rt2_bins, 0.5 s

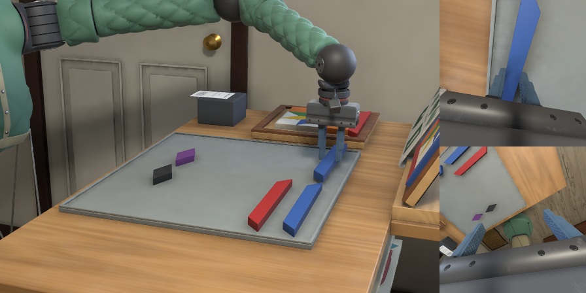R 775 -78 448, 0 0 -100, 0 -100 0, 110. L 931 388 42, 0 -1 -100, -95 -30 1, 26. Camera 1659 -901 508, -60 74 -29, 77 63 0

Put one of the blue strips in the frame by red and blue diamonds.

0 128 128 128 128 128 128 0 97 180 160 121 127 177 212
